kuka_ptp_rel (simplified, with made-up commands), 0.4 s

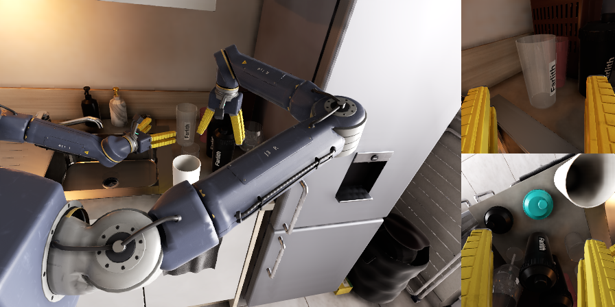R joints 120 59 -113 104 -109 108 -154, 546 -398 250, 1 0 -100, 32 95 0, 102. L joints 80 7 -110 86 -8 -55 -51, 743 -186 132, 80 -59 -8, -59 -81 0, 106. Camera -223 -329 754, 80 -11 -59, -5 -99 13

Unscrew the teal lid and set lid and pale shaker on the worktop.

R: PTP_REL {A1 0.53, A2 -0.13, A3 0.03, A4 -0.24, A5 0.09, A6 0.63, A7 -0.43}
R: GRIP(102.2)
